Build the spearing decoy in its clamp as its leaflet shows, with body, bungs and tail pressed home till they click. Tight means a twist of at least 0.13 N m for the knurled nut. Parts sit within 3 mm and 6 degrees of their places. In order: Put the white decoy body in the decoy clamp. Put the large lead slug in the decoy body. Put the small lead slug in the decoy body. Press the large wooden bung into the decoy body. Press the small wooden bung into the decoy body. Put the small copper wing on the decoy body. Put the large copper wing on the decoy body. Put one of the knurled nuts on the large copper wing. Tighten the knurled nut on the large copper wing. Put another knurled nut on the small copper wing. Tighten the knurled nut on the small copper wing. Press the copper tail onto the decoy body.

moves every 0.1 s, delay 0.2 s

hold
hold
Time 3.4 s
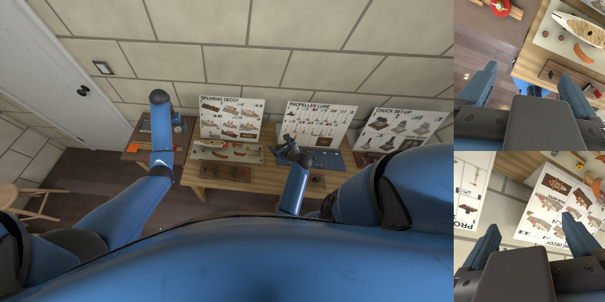C561 R570677363486560579417536458094e547650243 L432665369500600500599500515094e439631294

hold
hold
R500499500
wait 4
R500501499
R500506499e500506500 L500505499e500506500
R500513500e500514500 L500513499e500514500
R500520500e500519500 L500521500e500520500
R500525501e500521500 L500525501e500521499
R500524500e500520500 L500524500e500521499
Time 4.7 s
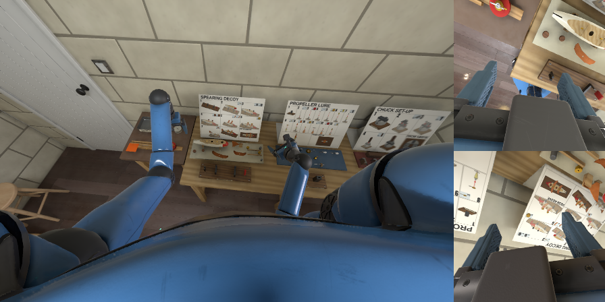C561 R570677363486560579417536458094e547650243 L432666369500600500599500515094e439631294

R500520500e500520500 L500520500e500520499
R500519499e500520500 L500518500e500520500
R500515499e500520500 L500514499e500519501
Re500513501 L500507499e500512501
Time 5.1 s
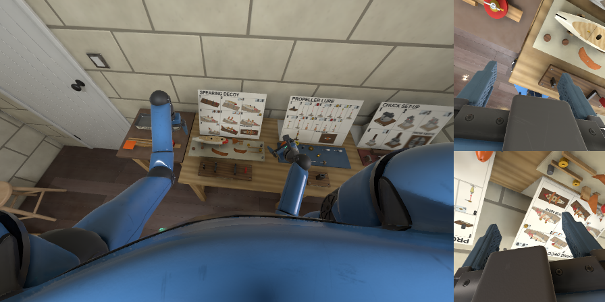C561 R570679362486560579417536458094e547650243 L432667369500600500599500515094e440632293

L500501500
hold
R500501500
hold
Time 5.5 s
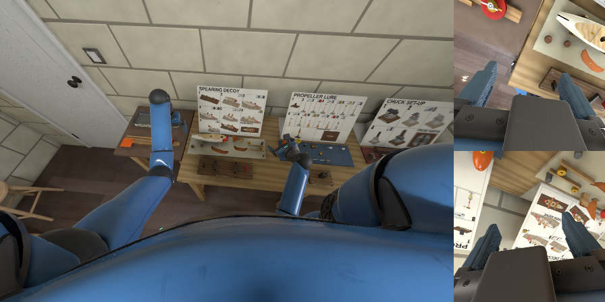C561 R570677362486560579417536458094e547650243 L432665369500600500599500515094e439631294

R499500500500499499478
R493500502500495494500
R486500504500490487500
R478501505500483480500
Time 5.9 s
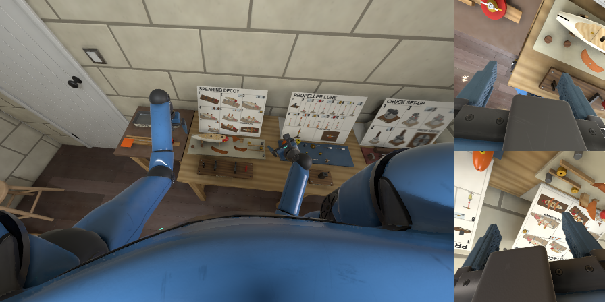C561 R570677363486560579417536457094e547650243 L432665369500600500599500515094e439631294

R471502507500478476500
R465502509500474472500
R462502509500470469500
R462503510501468469500
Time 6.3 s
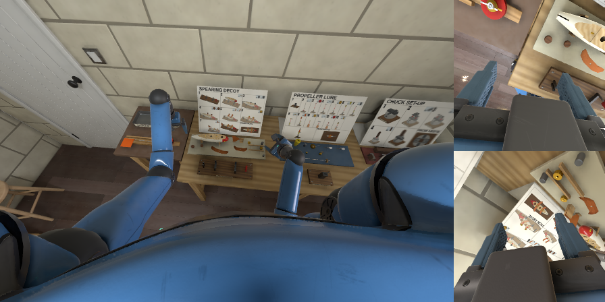C561 R560678365485564575443557440072e549651244 L432665369500600500599500515094e439631294

R462503510501467470500
R461503509501466470500
R461503509501466471500
R461502510502465473500
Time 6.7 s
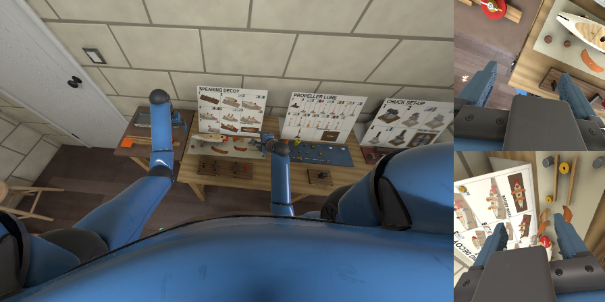C561 R543679369483571568508570429072e551651251 L432665369500600500599500515094e439631294

R461502510502464474500
R461503509502463474500
R462503509502463475500
R462502509503463476500
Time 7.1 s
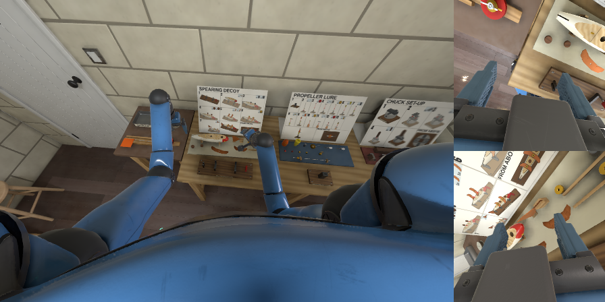C561 R526680374480577560569554453072e550651261 L432665369500600500599500515094e439631294

R461502510503462477500
R461503509503461478500
R462503509503460479500
R463505509504460480500
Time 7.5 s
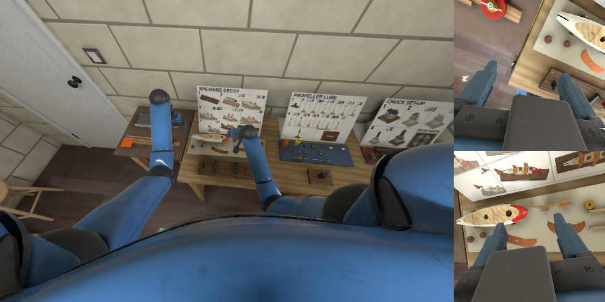C561 R508682378479583551597522505072e545649273 L432665369500600500599500515094e439631294

R464508509504459481500
R466512508504459482500
R468514507505459484500
R473517505504463486500
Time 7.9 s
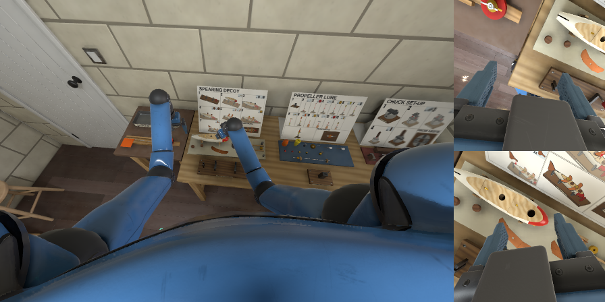C561 R492685382476588542578492562072e538644285 L432665369500600500599500515094e440631294

R480517504504468489500
R486514503503475492500
R490511502502483495500
R495506501501491497500
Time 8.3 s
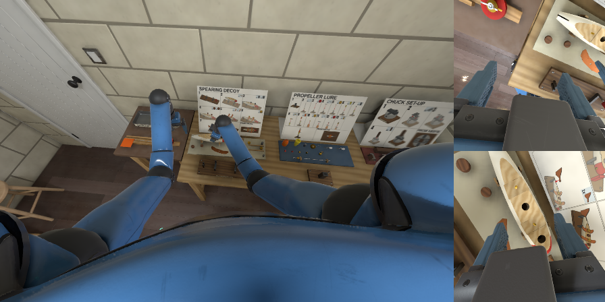C561 R480692385474591533529474592072e531639294 L432665369500600500599500515094e440631293

R499502500501497499500
hold
hold
hold
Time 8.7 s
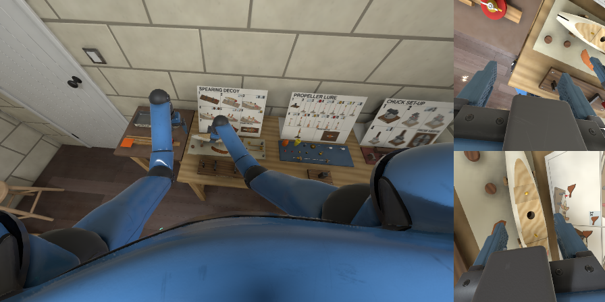C561 R477695385474591531512471595072e529637296 L432665369500600500599500515094e440631293

hold
R500507502
R500515504
R501518505
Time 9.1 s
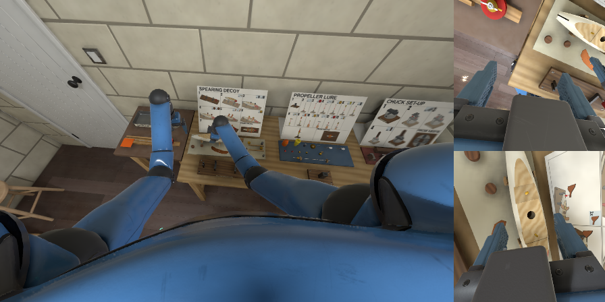C561 R477696386474591531512471595072e529637296 L432665369500600500599500515094e439631294

R501518505
R501515504
R501511503500500500460
R501506502500500500460
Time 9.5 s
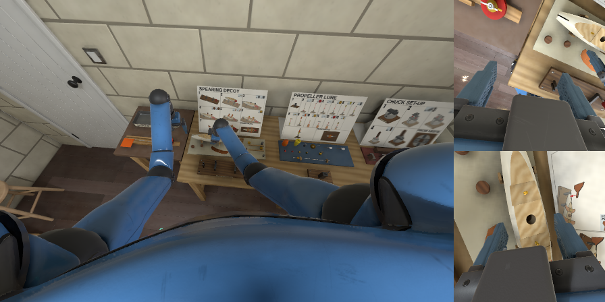C561 R477703387474591531512471595072e528635299 L432665369500600500599500515094e440631294

R500502501500500500460
hold
hold
hold
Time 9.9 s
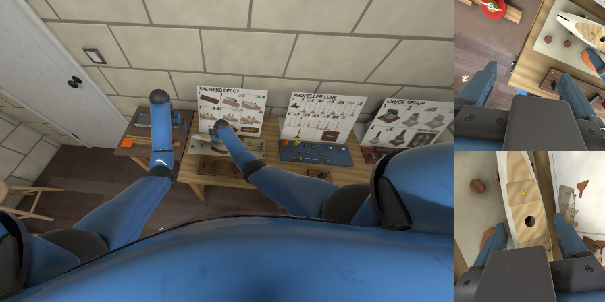C561 R477706389474591531512471595072e528634301 L432665369500600500599500515094e439631294

hold
hold
R500500500500500500460
R500500500500500500490
R500500500500500500490
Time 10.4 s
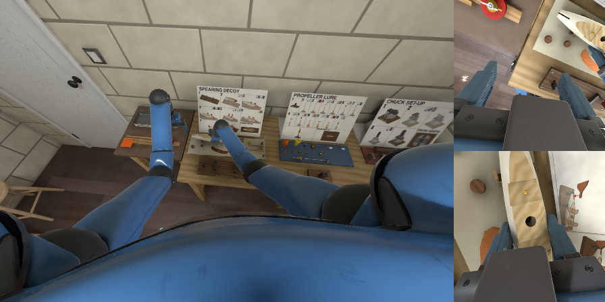C561 R477706389474591531512471595053e528634301 L432665369500600500599500515094e439631294

R500500500500500500490
hold
R500494500
R500483500
R502473496
R506470488500499500500
R511474478
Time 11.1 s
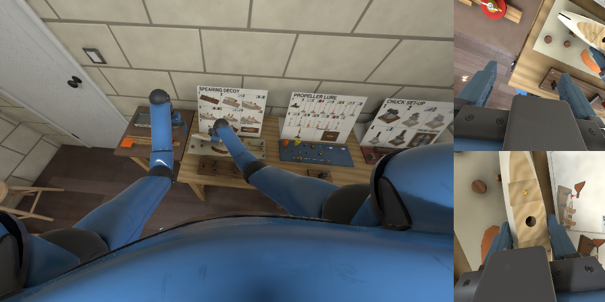C561 R477703388474591531512471595053e528634300 L432665369500600500599500515094e440631293

R516478469500499500500
R519484462
R520490459500499500500
R520495458
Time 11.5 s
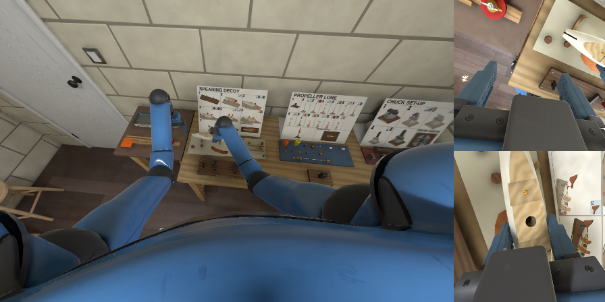C561 R481693382474591531511471595053e533641290 L432665369500600500599500515094e440631293

R520497458499499500500
R520498458
R521500458500499500500
R520503461500499499500
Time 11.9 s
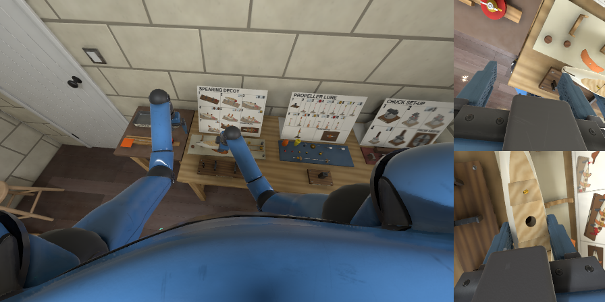C561 R491688362473592530510471595053e542648273 L432665369500600500599500515094e439631294

R516506467
R512508475499499500500
R508510483
R505508491
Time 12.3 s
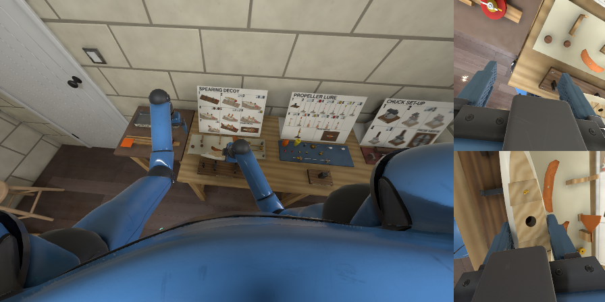C561 R499689345474592530508471595053e550651257 L432665369500600500599500515094e439631294

R502504496
R500500499
hold
hold
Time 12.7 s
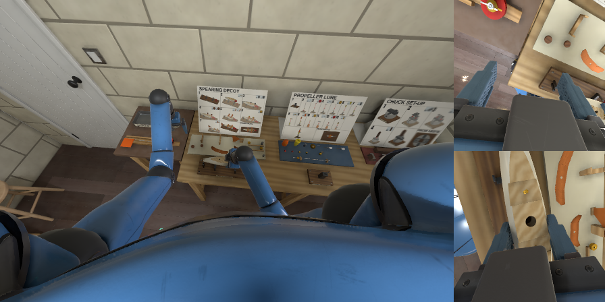C561 R502693340473592529508472596053e552651252 L432665369500600500599500515094e439631293

R499505495501501501500
R498511492501503502500
R499514493
R500514497
R500514499
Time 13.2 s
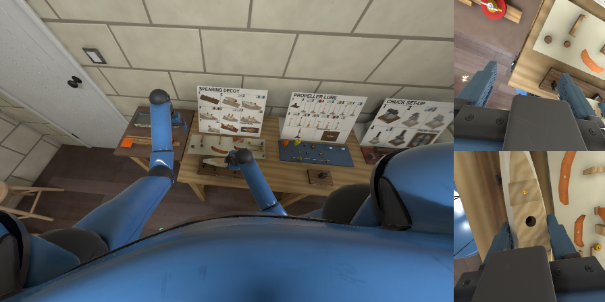C561 R501695338473591530510471595053e553651249 L432665369500600500599500515094e440631293

R500510500
R500505499
hold
hold
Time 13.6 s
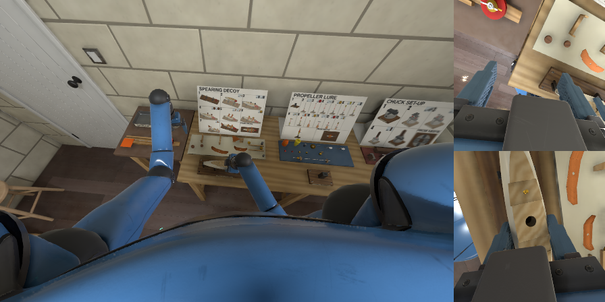C561 R501701338473591530511471595053e554651249 L432665369500600500599500515094e439631294

hold
hold
R500503500
R500506500
R500509499
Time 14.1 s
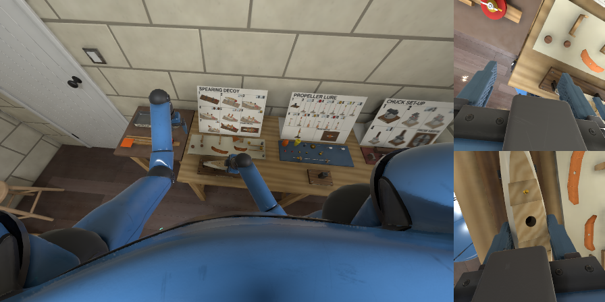C561 R501702337473591531511471595053e554651248 L432665369500600500599500515094e439631294

R500513499
R500514499
hold
hold
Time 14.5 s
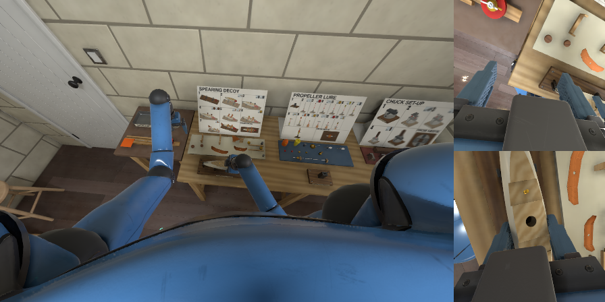C561 R501703339473590533510469595054e554651249 L432665370500600500599500515094e439631295

R500504499498500500500
R500498499500500500500
R500496499
hold
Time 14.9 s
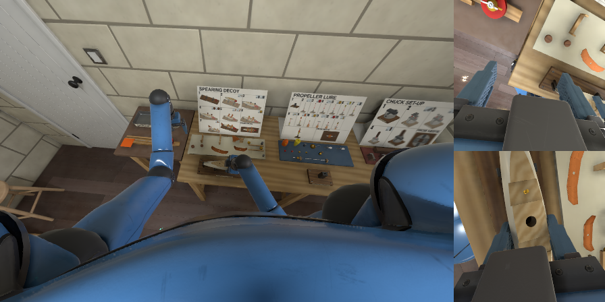C561 R501703338473590533510468594053e554651248 L432665369500600500599500515094e439631294

hold
hold
R500498500500500500513
R500499500
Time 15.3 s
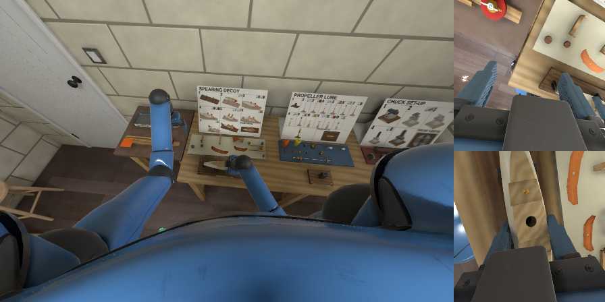C561 R502703337473590533510468594053e555651247 L432665369500600500599500515094e439631293

hold
hold
hold
hold
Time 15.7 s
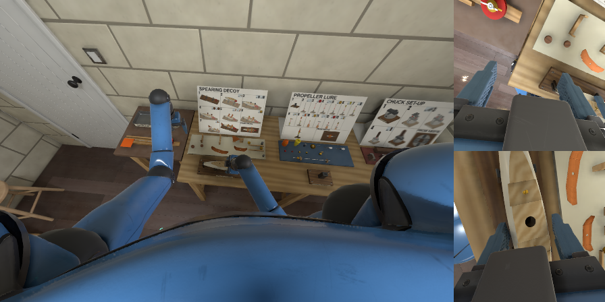C561 R501702338473590534510468594066e555651247 L432665369500600500599500515094e439631294

hold
R500492499
R500483499
R500478499
R502477502499502500463
R513478511497511502500
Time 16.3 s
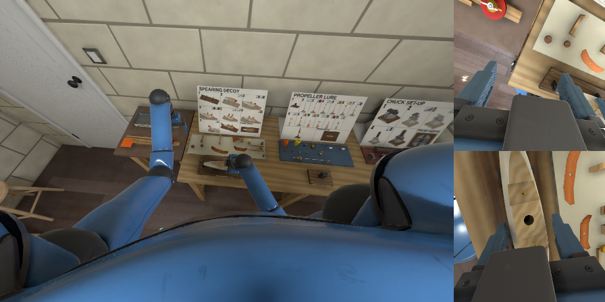C561 R501699338473590533510468594066e555651247 L432665369500600500599500515094e439631294

R526481521495521504500
R537490530494528505500
R544498536494532505500
R547504537495533505500
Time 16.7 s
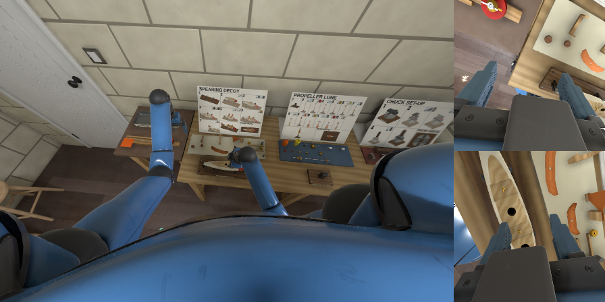C561 R507689342475591534527473592053e553651250 L432665369500600500599500515094e440631294

R547506537496533505500
R547507537497533505500
R547508537498533506500
R547511536499533506500
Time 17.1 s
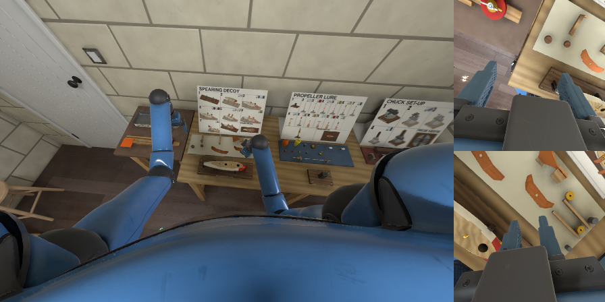C561 R527690358485592536570484570029e550651260 L432665369500600500599500515094e439631293

R545514535499533506500
R538518530500530506500
R530521524501526505500
R520520516501519503500
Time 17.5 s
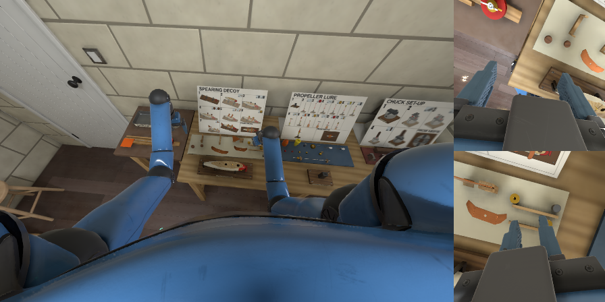C561 R548695375495592538596494528029e551649273 L432665369500600500599500515094e439631294

R512516509501513502500
R505509504501507501500
R501503500
hold
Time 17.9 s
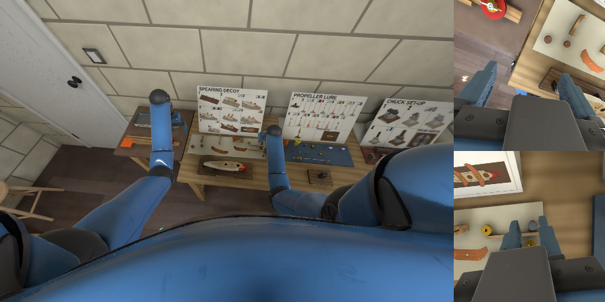C561 R557703382501592540600500499029e553647279 L432665369500600500599500515094e439631293

hold
R500505500
R500509501
R500509501
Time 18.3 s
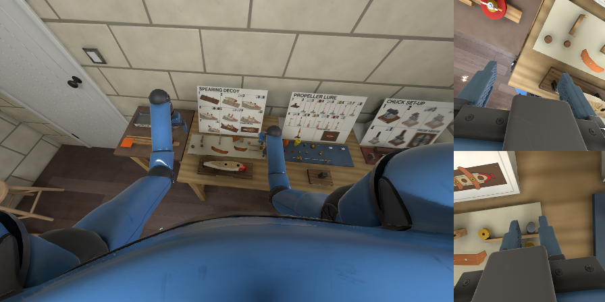C561 R558704383502592540600500495029e553647279 L432665369500600500599500515094e439631294

R500507500500500500471
R500504500
hold
hold
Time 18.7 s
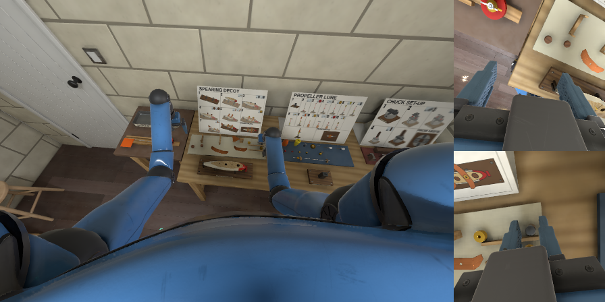C561 R558708383502592540600500495029e553647280 L432665369500600500599500515094e439631293

hold
hold
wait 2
R500494499
R499487499
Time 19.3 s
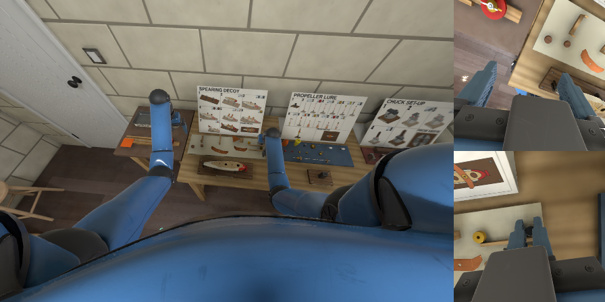C561 R558708383502592540600500495014e553647280 L432665369500600500599500515094e439631293

R496478496
R492471491
R485468483
R478469477
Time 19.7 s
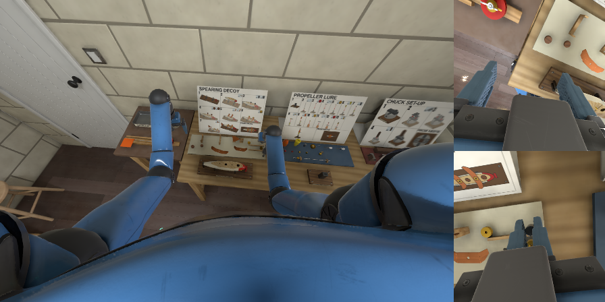C561 R557701382502592540600500495014e553647279 L432665369500600500599500515094e439631293

R473477471
R470484468499499500500
R469490466
R469493466
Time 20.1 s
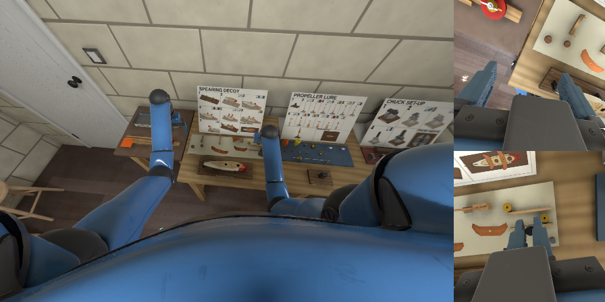C561 R547689371502592540600500496014e551650270 L432665369500600500599500515094e440631294

R468495466
R468496466
R468497465500499501500
R468500466
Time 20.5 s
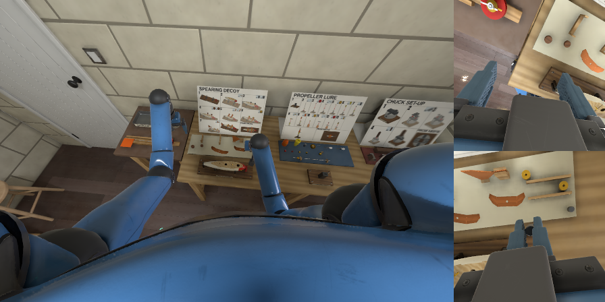C561 R533686356502592540600500496014e550651258 L432665369500600500599500515094e439631294

R472504470
R477508476
R484510483
R490510489
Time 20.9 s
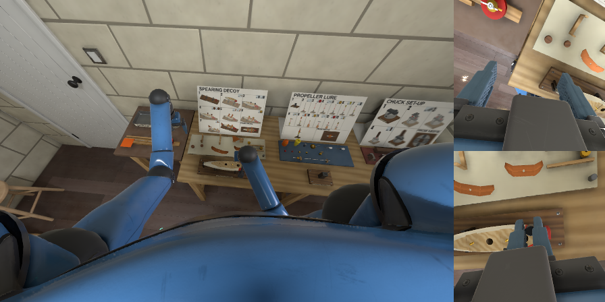C561 R520687342501592540600500497014e554651249 L432665369500600500599500515094e440631294

R495508495
R499506498
hold
R500500500
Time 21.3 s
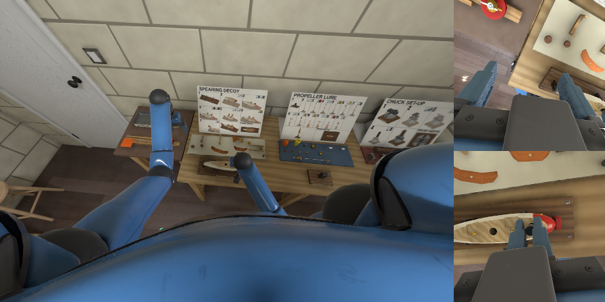C561 R516691338501592540600500497014e555651247 L432665369500600500599500515094e439631294

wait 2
R500500500
R501501500
R501503499
R500505499
R500506500
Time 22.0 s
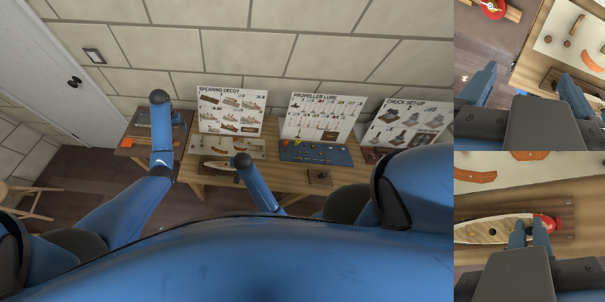C561 R516691338501592540600501497014e556651246 L432665369500600500599500515094e439631294

R500507500
hold
R500501499
hold
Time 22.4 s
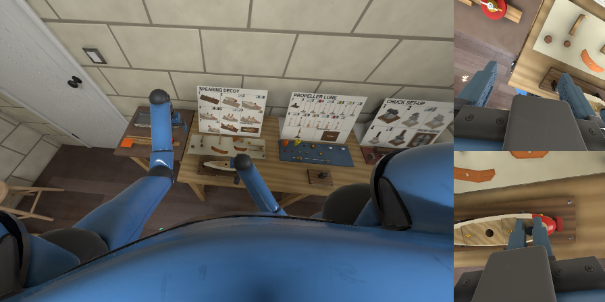C561 R516694338501592540600501497014e556651246 L432665369500600500599500515094e439631294

hold
R500499500500500500513
hold
hold
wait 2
